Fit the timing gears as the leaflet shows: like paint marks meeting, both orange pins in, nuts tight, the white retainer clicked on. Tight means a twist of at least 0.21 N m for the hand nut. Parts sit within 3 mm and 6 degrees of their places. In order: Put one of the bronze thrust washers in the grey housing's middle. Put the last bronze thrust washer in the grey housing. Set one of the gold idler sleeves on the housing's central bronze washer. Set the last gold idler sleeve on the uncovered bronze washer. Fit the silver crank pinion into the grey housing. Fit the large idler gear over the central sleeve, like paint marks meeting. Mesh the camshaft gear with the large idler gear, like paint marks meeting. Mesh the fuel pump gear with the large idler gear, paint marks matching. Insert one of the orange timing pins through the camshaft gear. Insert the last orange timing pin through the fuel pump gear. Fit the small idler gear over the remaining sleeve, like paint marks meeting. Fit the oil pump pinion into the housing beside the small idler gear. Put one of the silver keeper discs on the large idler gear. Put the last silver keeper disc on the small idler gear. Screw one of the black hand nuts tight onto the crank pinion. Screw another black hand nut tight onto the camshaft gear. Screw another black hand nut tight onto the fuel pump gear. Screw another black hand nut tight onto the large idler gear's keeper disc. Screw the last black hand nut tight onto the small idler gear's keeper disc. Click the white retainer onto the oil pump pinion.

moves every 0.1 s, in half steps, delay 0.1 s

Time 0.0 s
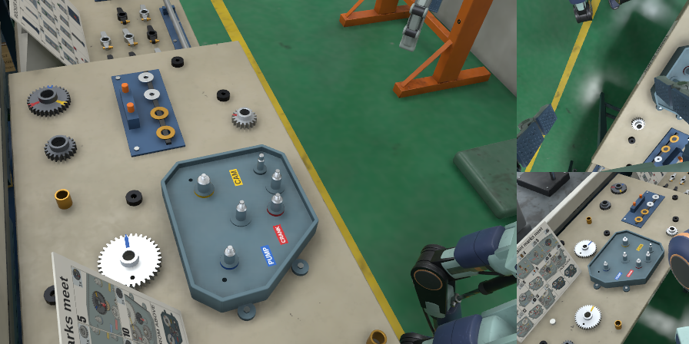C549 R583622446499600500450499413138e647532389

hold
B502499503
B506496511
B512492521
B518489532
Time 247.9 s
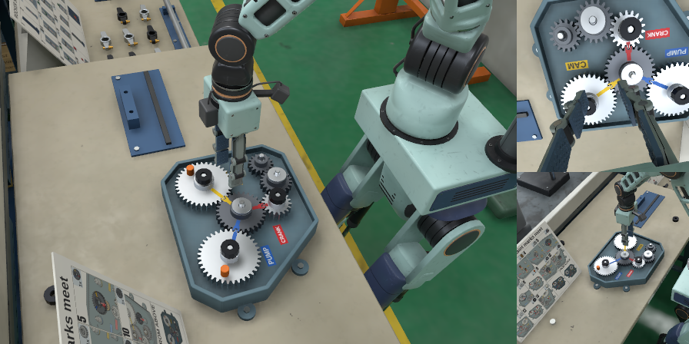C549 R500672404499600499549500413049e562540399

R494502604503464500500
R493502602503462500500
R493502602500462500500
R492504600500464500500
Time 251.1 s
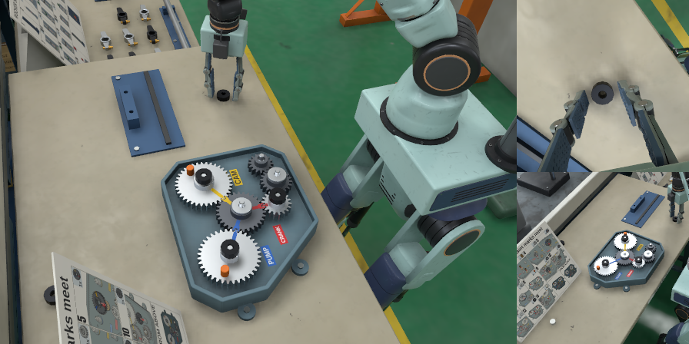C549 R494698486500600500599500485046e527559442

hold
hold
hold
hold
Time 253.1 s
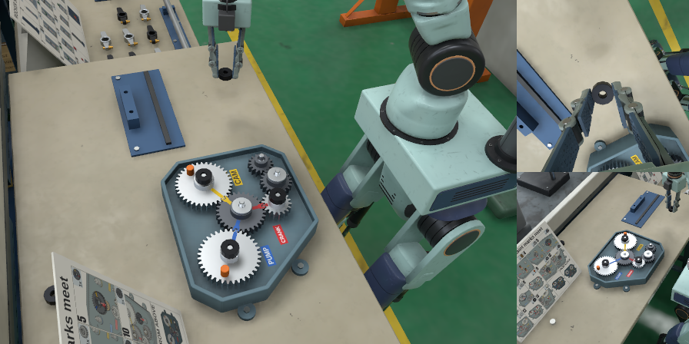C549 R496672473499600501600501505031e544544431

R514500398499462498500
R515500399499464498500
R516498397497462500500e533486471
R516498397497462500500
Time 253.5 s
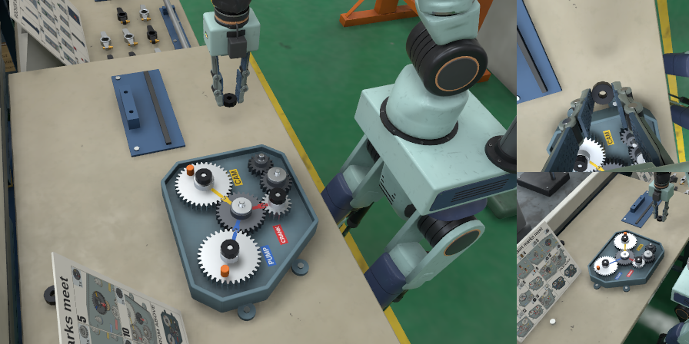C549 R499672450500600501594500533031e553540425

R516500397499462498500
R515500399500464500500
R513500399498464501500
R514500398497462500500
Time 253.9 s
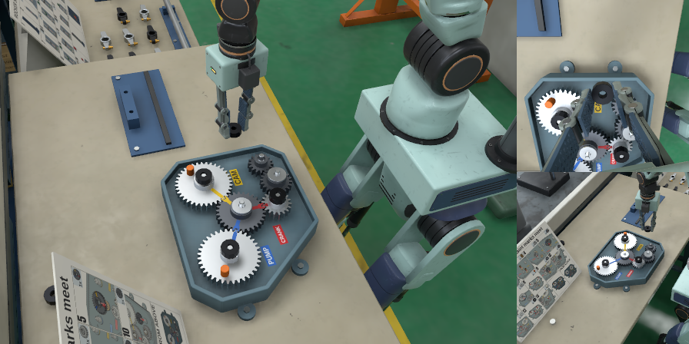C549 R502672427499600501581500559031e559537419

R514500398499462498500
R517498398499462498500
R515498399498462501500
R513502403498466501500
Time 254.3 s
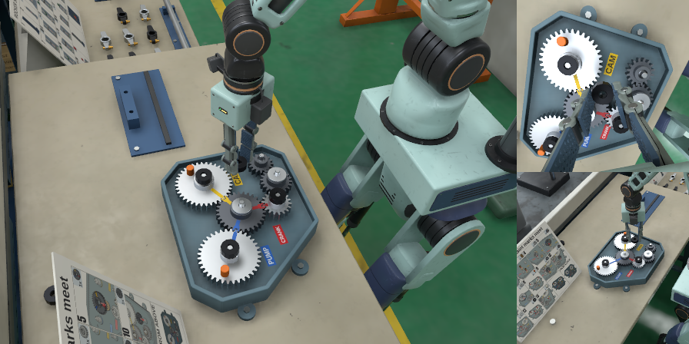C549 R505672405500600501560499580031e562537414

R510512426497474500500
R507520452497482500500
R503514478
hold
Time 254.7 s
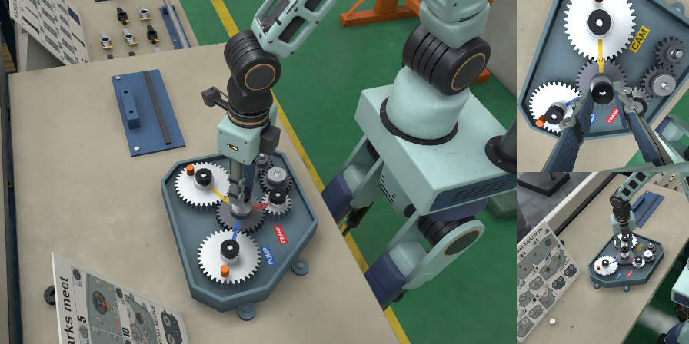C549 R507675390499600500545500589031e561538409

hold
hold
R500510503
R500520503503500500500
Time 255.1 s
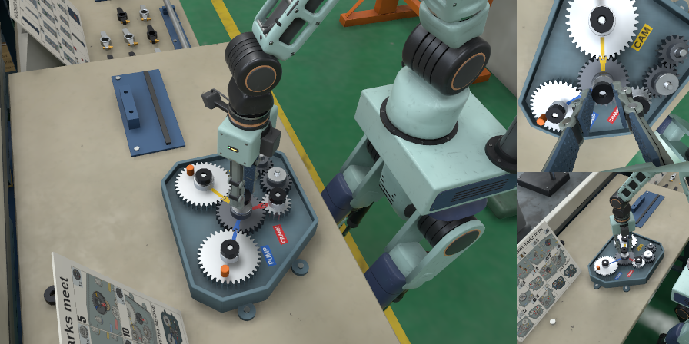C549 R507675390499600499545501589031e560538409

R501522502
R500516500
hold
R498504501
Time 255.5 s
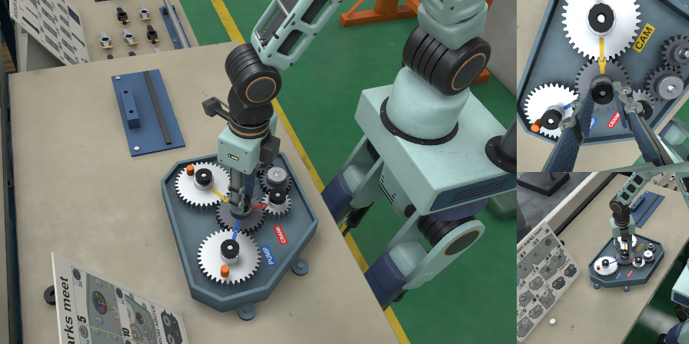C549 R507679390499600501545500589031e558540407

hold
hold
R498502501498516501500
R498500501498538501500e509500488
R498500501498568501500
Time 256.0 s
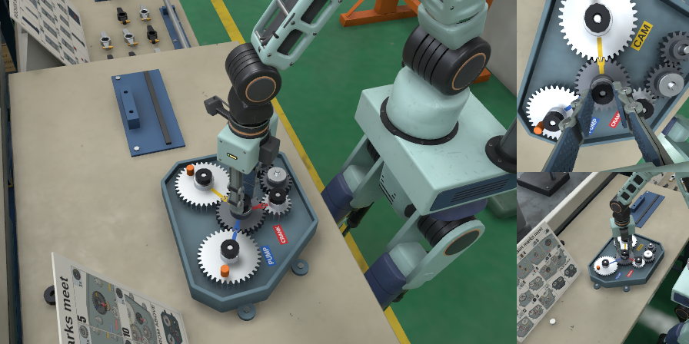C549 R507679390499600501553500585031e558540407

R498500501500596503500
R500500503500606503500
R500500503500608503500
R500500503500608503500
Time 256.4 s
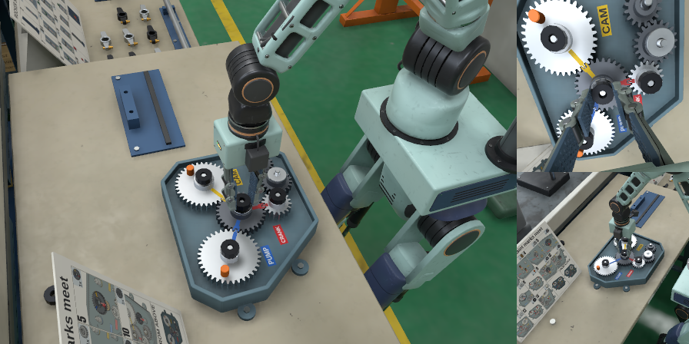C549 R507679390499600501595500530031e560540403

R500500503500608503500
R500498503500608503500e515504474
R500498503500608503500
R500498503501608504500
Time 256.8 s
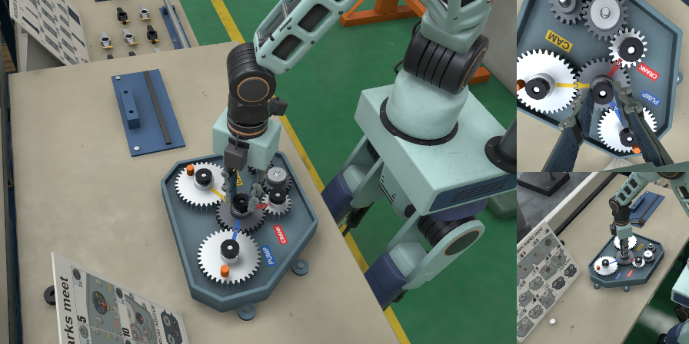C549 R506679390500600500587500451031e561541398

R500498503501608504500
R500498503500608503500e517508465
R500498503501608502500
R501498502501608502500
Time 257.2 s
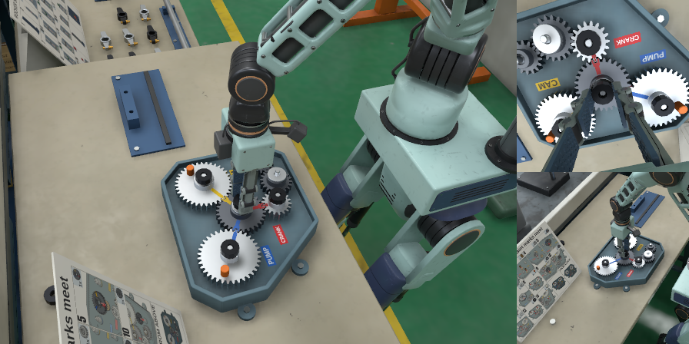C549 R506679390499600500523500403031e564543392

R501498502500608503500
R501498502500608503500
R500498503500610503500e518520457
R500498503498606501500
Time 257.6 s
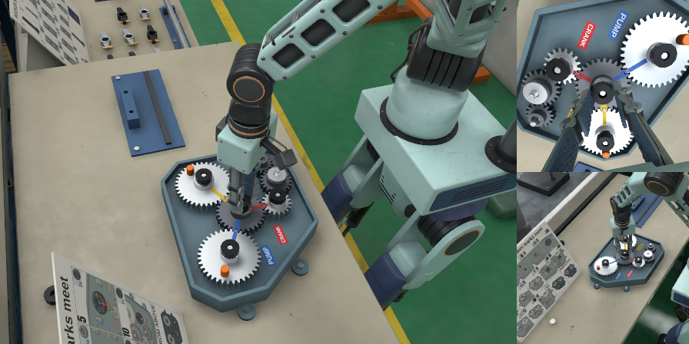C549 R507679390499600500444500417031e567545384

R500498503500608503500
R500498503500608503500
R500498503500610503500e520532450
R500498503500608503500
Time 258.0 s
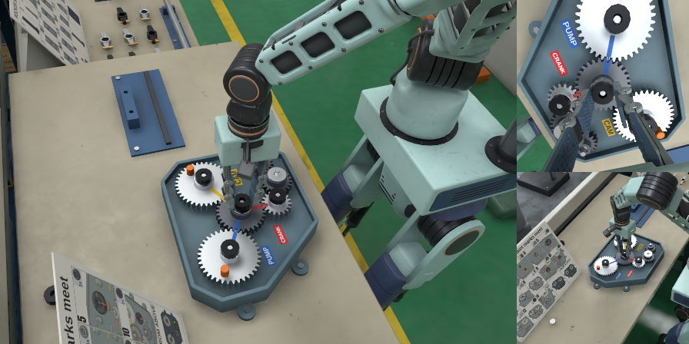C549 R507679390500600500401500485031e570550374

R500498503500608503500
R500498503500608503500
R500498503501608504500e520542453
R498498501502608503500
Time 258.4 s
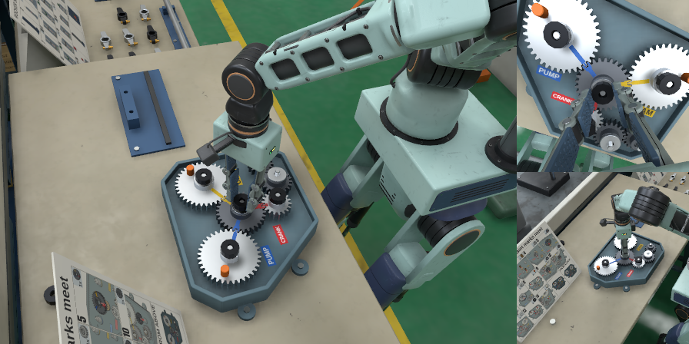C549 R507679390500600500422500562031e574558364

R498498501501600502500
R498498501501560502500
R500498503501520502514
R498498504501504502510
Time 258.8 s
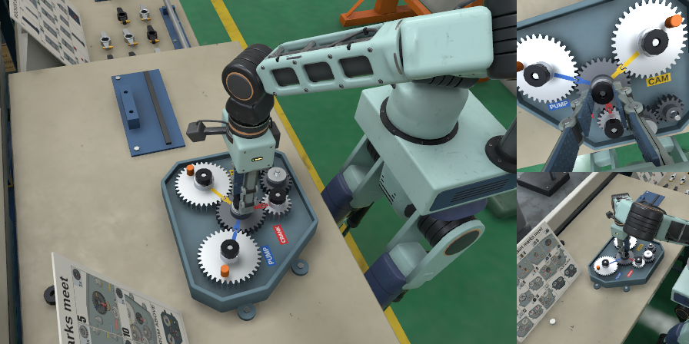C549 R507679390499600500468500595031e576566357

hold
hold
R502502499500492500500
R502500499502454499500
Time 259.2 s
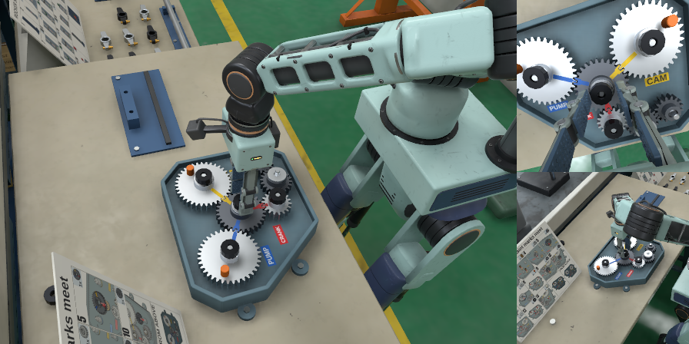C549 R506679390499600500469499595041e576566357

R500500500502414499500e495472526
R500500500502396499500
R500500500502392499500
R500500500502392499500
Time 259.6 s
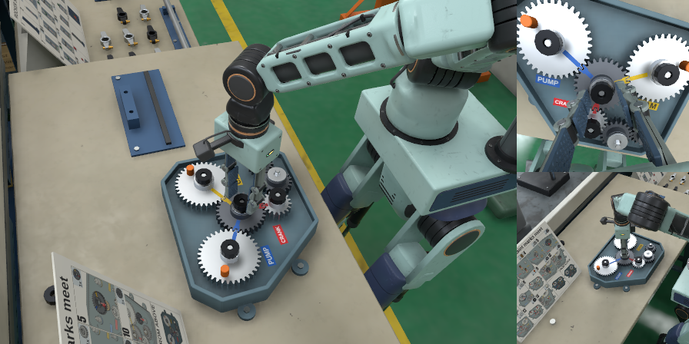C549 R507679390499600501418499557041e575560362

R500500500502392499500e486466542
R500500500500392497500
R502500499500392497500
R500498500500392500500e486472545
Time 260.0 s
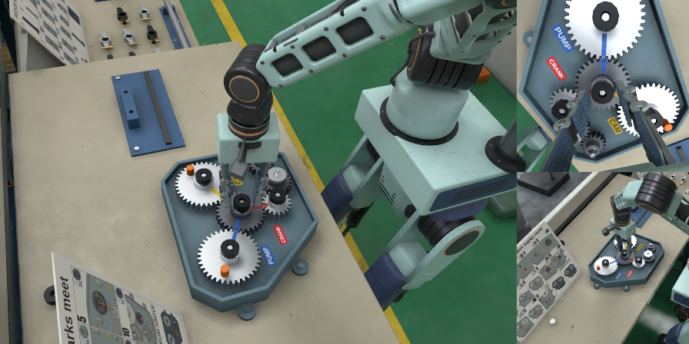C549 R507679390499600501402499479041e571552372

R500498500500394500500
R500500500502394499500
R500500500502394499500
R500500500502394499500
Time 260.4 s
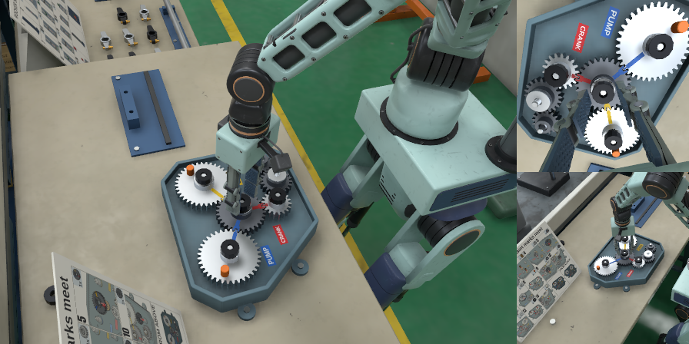C549 R507679390498600501449500414041e568546382

R500500500502392499500
R500500500500392497500e487490529
R500500500500392497500
R500500500502392499500
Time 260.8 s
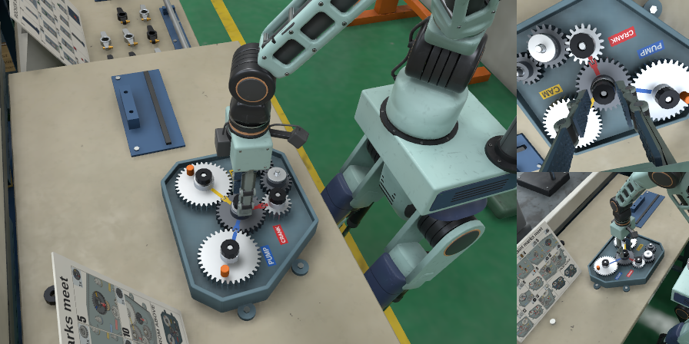C549 R507679390499600500529501404041e565543390

R500500500502394499500
R502500499502392499500
R500500500502394499500
R500500500502392499500e491496522
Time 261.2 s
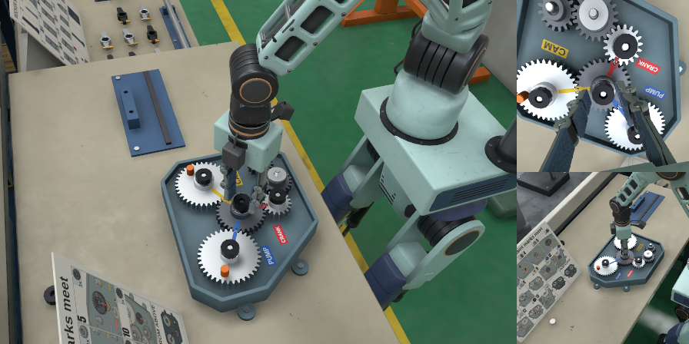C549 R507679390499600501590502456041e562541397

R500500500500394497500
R502500499500394497500
R500500500500392500500
R500500500500394500500
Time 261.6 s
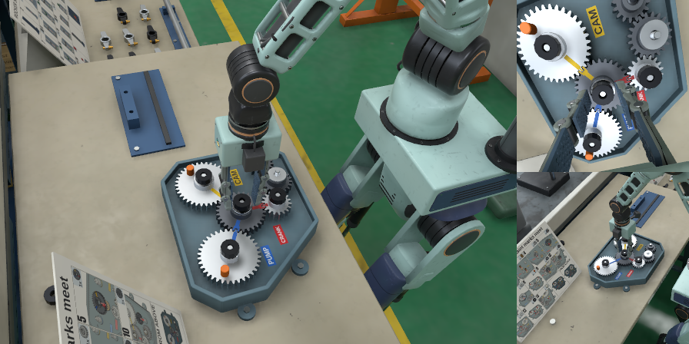C549 R507679390499600501593501536041e560540402

R500498500502392499500e493498518
R500500500502392499500
R502500499500400497500
R500500500499440498500
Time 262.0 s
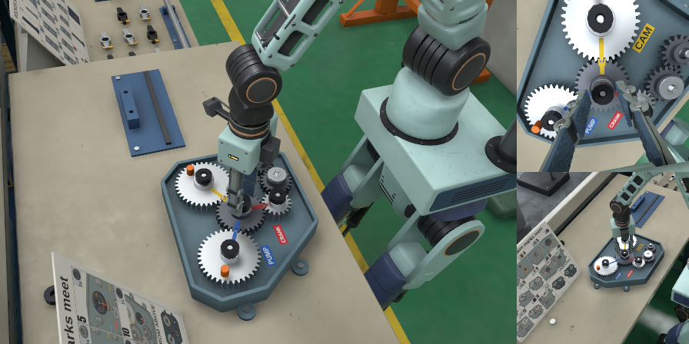C549 R507679390499600501538500593041e558540407

R498500501500480500500
R500500500
hold
hold
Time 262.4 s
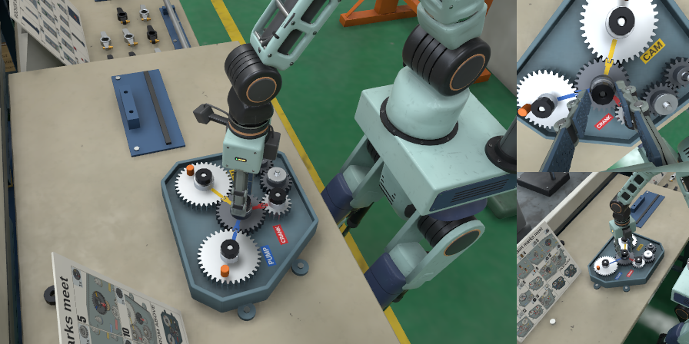C549 R506679390499600501521499598041e557540408

R500500500500500500477
hold
hold
hold
hold
